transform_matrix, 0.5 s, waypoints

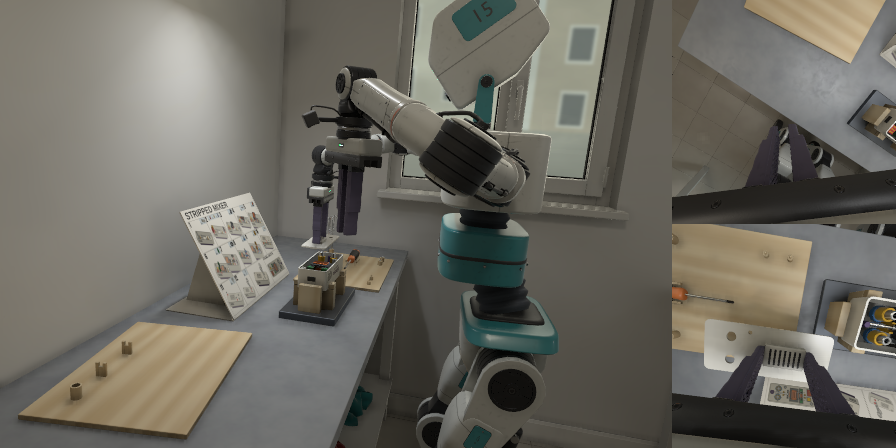R 503 -247 148, 0 -1 -100, 2 100 -1, 59. L 318 320 308, 1 0 -100, 65 -76 0, 15. Base. Camera 167 1175 486, 19 -96 -20, -98 -21 6
right matrix: -1.000 0.024 0.004 0.503 0.024 1.000 -0.008 -0.247 -0.004 -0.008 -1.000 0.148; gripper: 0.059
left matrix: 0.759 0.651 0.006 0.318 0.651 -0.759 0.002 0.320 0.006 0.002 -1.000 0.308; gripper: 0.015
base: 0.000 0.000 0.000

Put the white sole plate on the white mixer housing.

right matrix: -0.999 0.034 -0.005 0.474 0.034 0.999 -0.006 -0.133 0.005 -0.007 -1.000 0.183; gripper: 0.049
left matrix: 0.759 0.651 0.007 0.318 0.651 -0.759 0.002 0.320 0.006 0.003 -1.000 0.308
